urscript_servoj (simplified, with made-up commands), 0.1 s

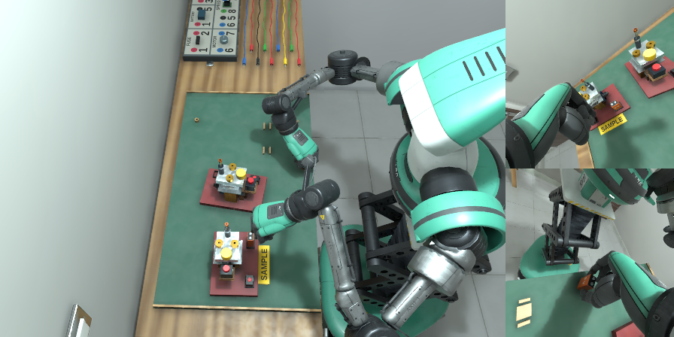R joints 60 49 -51 112 107 -102 -79, 356 -135 40, 0 0 -100, -78 63 0, 16, tips 15 26 124, 15 69 125, 6 44 74, -10 40 66, -22 39 60. L joints 66 47 -34 128 53 -108 53, 466 170 183, 0 0 -100, -100 0 0, 0, tips 21 -44 80, 18 -47 124, 6 -44 75, -10 -40 66, -22 -38 60. Torso joints 218. Base. Camera 485 662 1157, 2 -57 -82, -100 -3 0
right: servoj([1.0476, 0.8491, -0.8949, 1.9629, 1.8724, -1.7724, -1.3855])
right: rq_move(213)
right: set_thumb([0.015, 0.026, 0.124])
right: set_index([0.015, 0.069, 0.125])
right: set_middle([0.006, 0.044, 0.074])
right: set_ring([-0.010, 0.040, 0.066])
right: set_little([-0.022, 0.039, 0.060])
left: servoj([1.1536, 0.8172, -0.5950, 2.2372, 0.9329, -1.8936, 0.9169])
left: rq_move(255)
left: set_thumb([0.021, -0.044, 0.080])
left: set_index([0.018, -0.047, 0.124])
left: set_middle([0.006, -0.044, 0.075])
left: set_ring([-0.010, -0.040, 0.066])
left: set_little([-0.022, -0.038, 0.060])
set_torso([0.218])
set_base([0.000, 0.000, 0.0000])

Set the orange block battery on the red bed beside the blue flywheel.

right: rq_move(231)
right: set_thumb([0.015, 0.030, 0.124])
right: set_index([0.015, 0.063, 0.125])
right: set_ring([-0.010, 0.040, 0.067])
right: set_little([-0.021, 0.039, 0.060])
left: set_index([0.017, -0.048, 0.125])
left: set_middle([0.007, -0.043, 0.074])
left: set_little([-0.022, -0.039, 0.060])
set_base([0.000, 0.000, 0.0002])
